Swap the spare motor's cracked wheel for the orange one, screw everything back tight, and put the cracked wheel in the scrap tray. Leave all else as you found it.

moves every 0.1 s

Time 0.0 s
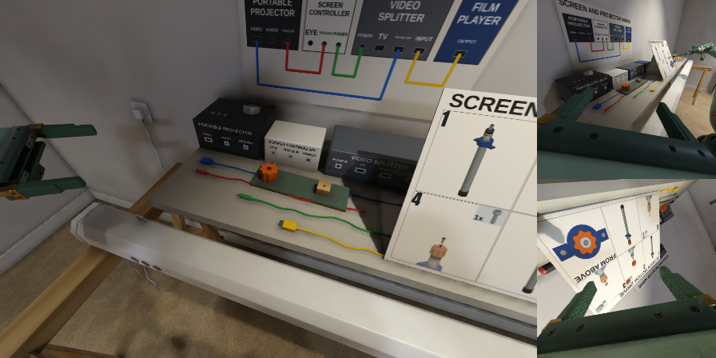C544 R633555253461517590412465468110e603576162 L423557324596509528525523406110e377586246

hold
R500497499 L500497499
R500492499e501495499 L500491499e496488496
R500485499501500500500e501488498 L500484499501500500500e493476494
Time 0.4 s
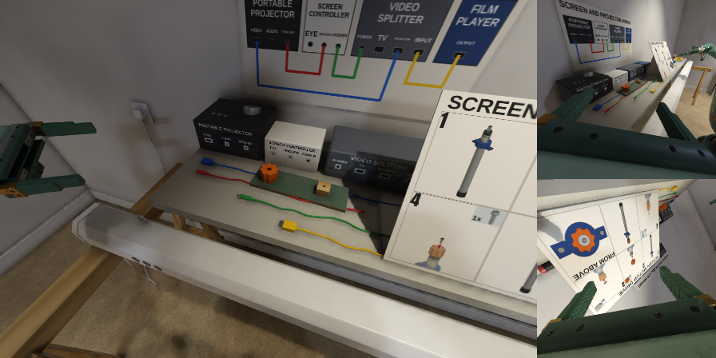C544 R633555254461517590412465468110e604577163 L423556325596509528525523406110e376586246

R500479498e502483498 L500478498e493470494
R500474498e504480498 L500474498e494469496
R500473499e505479498 L500472499e495469497
R500477500e504480498 L500477500e496472497
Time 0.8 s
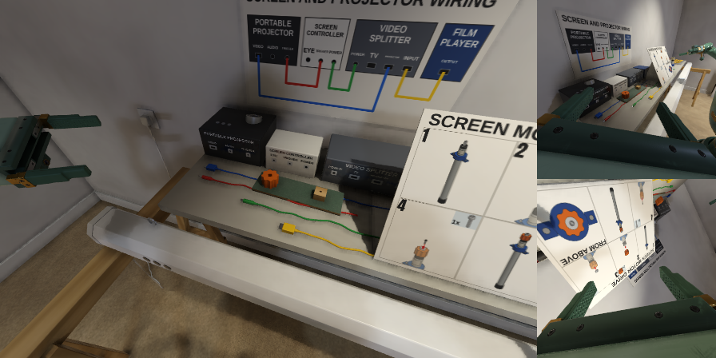C544 R634554259461516591412466468110e606579167 L424554329596509528525523406110e374583249

R500479500e503481498 L499479500e497474497
R500480500e502481498 L499480500e498476497
R500478500e503480498 L500478500e497474498
R500479500e503481498 L500479500e497474498
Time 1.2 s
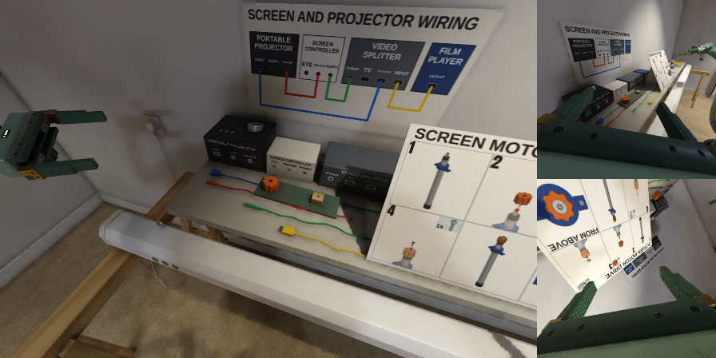C544 R635554263461516591412466468110e608579170 L424554334596509528525523406110e373580252

R500482500e502482498 L500481500e498476498
R500481500e502482498 L500481500e498476498
R500481500e502482499 L500481500e498476498
R500481500e502481499 L500482501e498475498
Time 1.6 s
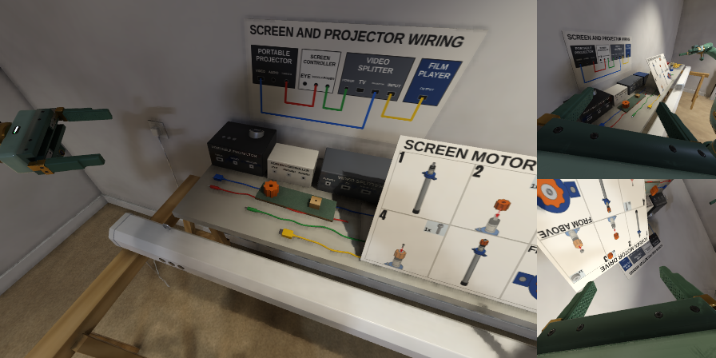C544 R635554266461516591412466468110e609579173 L425555337596509528525523406110e373578254

R500484501499500500500e501481498 L500485501e498475497
R500490501e500486499 L500491501e499481497
R500497500 L500498500499500500500e499491498
R500500500 L500500500
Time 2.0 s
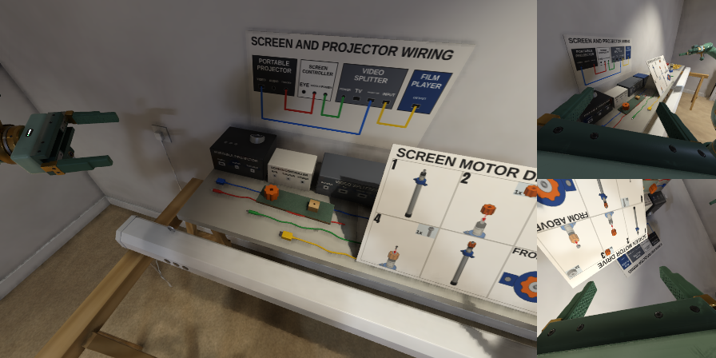C544 R636557269461517590412465468110e610580175 L425558340596509528525523406110e373577256

hold
hold
hold
hold
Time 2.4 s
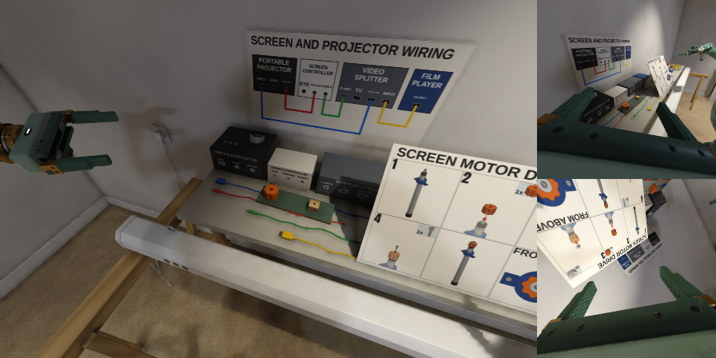C544 R635557269461517590412465468110e610580175 L425558340596509528525522406110e372576256

B500498500
B500495499
B500492499
B500489499
